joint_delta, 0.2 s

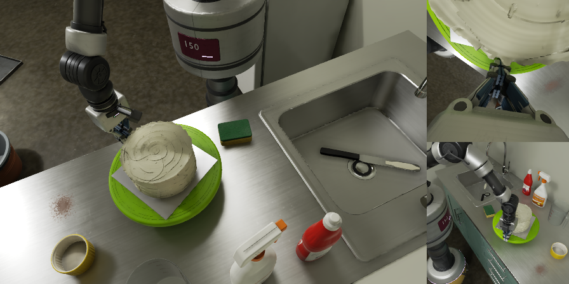R joints 5 52 91 0 37 -79, 555 -48 1003, 0 0 -100, 96 -29 0, 0. Torso joints 227. Camera 873 396 1662, -49 -27 -83, -37 93 -9

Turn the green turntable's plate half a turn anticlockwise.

R504535425499539383501
